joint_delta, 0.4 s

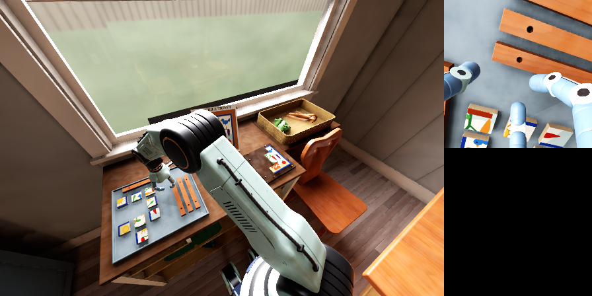R joints -24 44 81 -7 48 -139, 514 234 55, 0 -4 -100, -98 21 -1, 50, tips 0 -52 146, 20 11 146, -20 12 147. Torso joints 248. Base. Camera 45 172 717, 61 -33 -72, -48 -88 0

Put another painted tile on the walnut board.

R447568375517552433500i500500500m500499499 B500500500
